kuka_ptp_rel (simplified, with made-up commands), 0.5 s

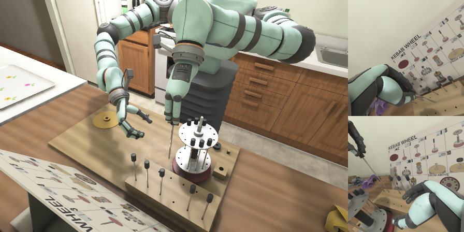R joints 66 37 -70 74 -77 24 -142, 571 27 151, -22 88 -43, 97 15 -18, 40, tips 13 13 105, 18 66 105, 3 66 105. L joints 86 41 -60 75 86 -106 101, 628 148 286, 1 0 -100, -95 -33 -1, 7, tips 13 -29 105, 18 -49 105, 3 -49 106. Torso joints 341. Base. Camera 914 286 541, -71 -34 -62, -48 87 7

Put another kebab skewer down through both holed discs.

R: PTP_REL {A1 -0.05, A2 -0.05, A3 0.10, A4 -0.12, A5 0.09, A6 0.11, A7 -0.21}
L: PTP_REL {A1 6.58, A2 8.31, A3 -4.37, A4 21.09, A5 18.28, A6 -16.72, A7 27.17}
L: GRIP(3.7)
